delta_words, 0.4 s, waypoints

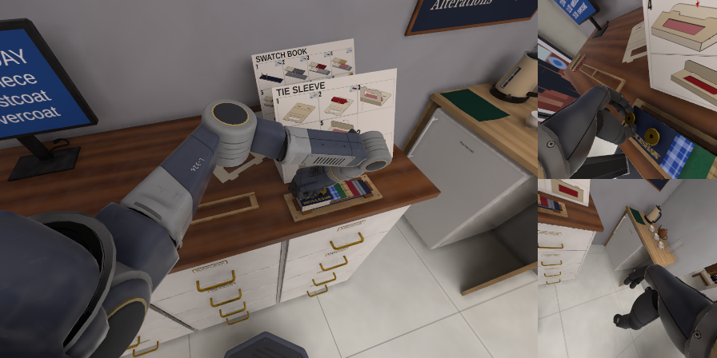R 499 370 -36, 0 100 0, 51 0 86, 63, tips 15 8 124, 24 85 125, 6 86 125, -10 40 66, -21 39 60. L 107 547 399, 0 100 0, 97 0 -22, 18, tips 15 -31 123, 24 -65 125, 6 -63 125, -10 -40 65, -21 -39 59. Base. Head 21 50. Camera 608, 0 77 64, 100 0 0

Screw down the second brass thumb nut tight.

R right 0 tipaway 0 close 1t500500500i500500500m500500500r500500500l500500500 L right 0 cw 14 close 16t503476491i498514495m499513494r500500496l501499497 B500500500 E500500
